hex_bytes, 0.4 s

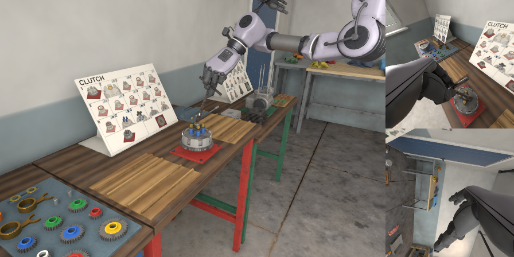R 501 -16 1595, 89 45 -1, 10 -16 98, 96, tips 15 -12 123, 26 105 124, 5 106 125, -16 106 122, -40 102 103. L 60 227 887, -19 93 32, 72 -9 69, 0, tips 15 -38 123, 21 -52 125, 5 -54 125, -12 -42 56, -28 -40 50. Base. Camera 492, 1 40 92, 100 -2 0

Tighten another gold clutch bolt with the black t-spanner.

8008008008008008000008008008008008008008008008008008008008008008008418018188007E97FEFFF800800800800800800800800800800800800800800800800800800
